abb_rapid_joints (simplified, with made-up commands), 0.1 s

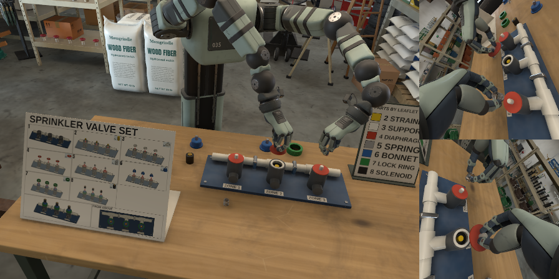R joints 126 -12 31 94 23 6 0, 553 21 160, 0 -1 -100, 97 26 0, 4, tips 13 30 104, 21 47 105, 6 47 105, -9 36 47. L joints 102 21 45 51 20 -57 -111, 616 156 164, 0 0 -100, -6 100 0, 12, tips 12 -26 105, 20 -52 106, 5 -49 105, -8 -34 55. Torso joints 801. Base. Camera 1171 -449 707, -76 30 -58, 33 94 4
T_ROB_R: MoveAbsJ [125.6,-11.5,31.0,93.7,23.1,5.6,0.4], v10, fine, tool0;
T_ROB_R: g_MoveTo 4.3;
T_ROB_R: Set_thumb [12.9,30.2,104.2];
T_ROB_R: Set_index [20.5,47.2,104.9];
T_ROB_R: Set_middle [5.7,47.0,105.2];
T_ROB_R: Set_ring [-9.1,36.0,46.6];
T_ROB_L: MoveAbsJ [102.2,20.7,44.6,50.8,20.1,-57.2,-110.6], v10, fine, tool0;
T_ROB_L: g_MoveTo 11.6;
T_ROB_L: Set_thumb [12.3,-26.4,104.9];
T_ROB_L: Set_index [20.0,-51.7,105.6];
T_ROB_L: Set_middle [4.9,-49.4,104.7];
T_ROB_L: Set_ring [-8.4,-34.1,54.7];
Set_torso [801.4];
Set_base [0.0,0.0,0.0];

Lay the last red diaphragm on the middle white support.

T_ROB_R: MoveAbsJ [126.0,-11.9,32.0,93.4,22.6,5.0,-0.5], v100, fine, tool0;
T_ROB_R: g_MoveTo 0.0;
T_ROB_R: Set_thumb [13.5,39.9,101.1];
T_ROB_R: Set_index [19.3,43.0,103.4];
T_ROB_R: Set_middle [5.2,41.7,102.7];
T_ROB_R: Set_ring [-9.1,36.1,46.6];
T_ROB_L: g_MoveTo 8.2;
T_ROB_L: Set_thumb [12.7,-28.6,104.5];
T_ROB_L: Set_index [19.7,-49.7,105.0];
T_ROB_L: Set_middle [4.9,-48.6,104.7];
T_ROB_L: Set_ring [-8.4,-34.1,54.8];
Set_base [0.0,-0.1,0.0];
